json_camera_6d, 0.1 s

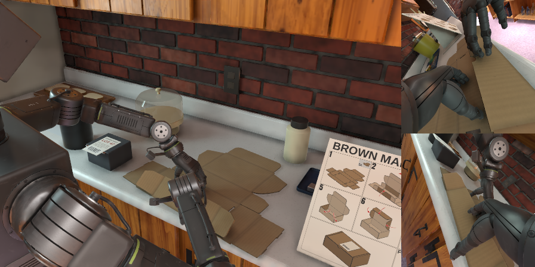R -52 211 1008, 0 79 62, -4 -62 79, 81, tips 13 -11 103, 17 86 105, 3 91 106, -11 90 103, -23 86 87. L -40 172 1137, 2 89 47, -89 -20 42, 70, tips 12 1 105, 17 -81 105, 3 -82 105, -10 -81 102, -23 -81 89. Base. Camera 1589, 0 -89 -46
{"right": {"position": [-0.052, 0.211, 1.008], "rotation": [-0.999, 0.030, -0.031, -0.043, -0.616, 0.787], "gripper": 0.081, "thumb": [0.013, -0.011, 0.103], "index": [0.017, 0.086, 0.105], "middle": [0.003, 0.091, 0.106], "ring": [-0.011, 0.090, 0.103], "little": [-0.023, 0.086, 0.087]}, "left": {"position": [-0.040, 0.172, 1.137], "rotation": [-0.464, 0.420, -0.780, -0.886, -0.200, 0.419], "gripper": 0.070, "thumb": [0.012, 0.001, 0.105], "index": [0.017, -0.081, 0.105], "middle": [0.003, -0.082, 0.105], "ring": [-0.010, -0.081, 0.102], "little": [-0.023, -0.081, 0.089]}, "base": [0.000, 0.000, 0.000]}

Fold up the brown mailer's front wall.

{"right": {"position": [-0.063, 0.208, 0.980], "rotation": [-0.999, 0.019, -0.026, -0.032, -0.716, 0.698], "gripper": 0.081, "thumb": [0.013, -0.010, 0.103], "index": [0.017, 0.088, 0.105], "middle": [0.003, 0.091, 0.106], "ring": [-0.021, 0.103, 0.096], "little": [-0.024, 0.087, 0.086]}, "left": {"position": [-0.042, 0.184, 1.143], "rotation": [-0.468, 0.408, -0.784, -0.884, -0.213, 0.416], "gripper": 0.071, "thumb": [0.018, 0.001, 0.105], "index": [0.017, -0.080, 0.105], "middle": [0.006, -0.084, 0.106], "ring": [-0.010, -0.081, 0.102], "little": [-0.023, -0.081, 0.089]}, "base": [0.000, 0.000, 0.000]}
